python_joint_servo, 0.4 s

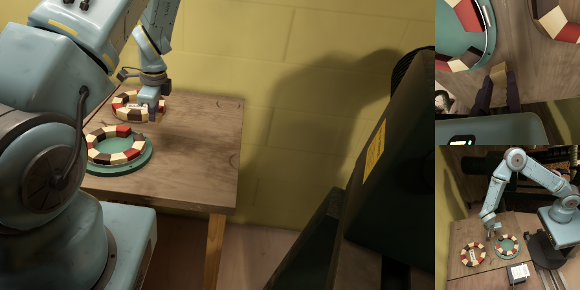R joints 18 52 27 105 -51 37 116, 569 3 83, 1 0 -100, 100 0 1, 24. Torso joints 480. Camera -157 -213 513, 81 4 -58, 11 -99 8
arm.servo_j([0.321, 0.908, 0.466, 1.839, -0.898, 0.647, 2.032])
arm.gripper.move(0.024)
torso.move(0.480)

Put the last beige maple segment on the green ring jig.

arm.servo_j([0.169, 0.863, 0.346, 1.921, -0.765, 0.534, 2.534])
arm.gripper.move(0.000)
